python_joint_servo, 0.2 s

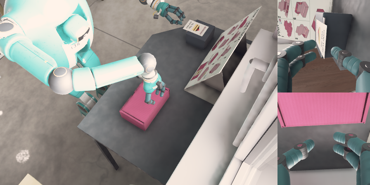R joints 99 34 -85 70 90 -76 -30, 579 -59 156, 11 0 -99, 5 100 0, 32, tips 0 -25 145, 12 24 147, -12 24 147. L joints 5 86 -48 112 -67 -45 145, 433 450 88, 97 -5 -25, -26 0 -97, 25, tips 0 21 145, 12 -21 146, -12 -20 146. Torso joints 467. Base. Camera 916 -529 1185, -35 38 -86, 84 53 -11
right.servo_j([1.731, 0.602, -1.486, 1.228, 1.572, -1.318, -0.525])
right.gripper.move(0.032)
right.move_thumb(0.000, -0.025, 0.145)
right.move_index(0.012, 0.024, 0.147)
right.move_middle(-0.012, 0.024, 0.147)
left.servo_j([0.096, 1.509, -0.837, 1.953, -1.168, -0.778, 2.532])
left.gripper.move(0.025)
left.move_thumb(0.000, 0.021, 0.145)
left.move_index(0.012, -0.021, 0.146)
left.move_middle(-0.012, -0.020, 0.146)
torso.move(0.467)
base.move(0.000, 0.000, 0.000)

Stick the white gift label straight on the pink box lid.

right.move_index(0.012, 0.023, 0.147)
left.servo_j([0.136, 1.415, -0.836, 1.852, -1.242, -0.760, 2.560])
left.gripper.move(0.026)
left.move_thumb(0.000, 0.022, 0.145)
left.move_index(0.012, -0.020, 0.146)
left.move_middle(-0.012, -0.021, 0.147)
